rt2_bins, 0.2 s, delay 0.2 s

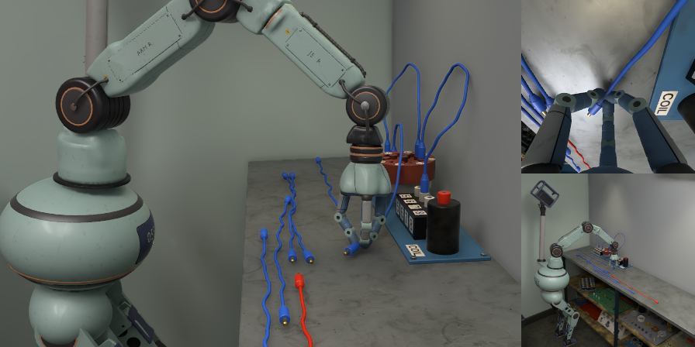R 510 -247 22, -7 -12 -99, 83 -56 1, 0, tips 0 -14 146, 3 2 146, -6 3 141. Base. Camera 331 -1282 432, 0 97 -25, 100 -1 -5

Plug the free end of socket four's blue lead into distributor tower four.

0 135 145 150 127 108 113 248 128 122 133 135 132 137 121 132 135 128 128 128
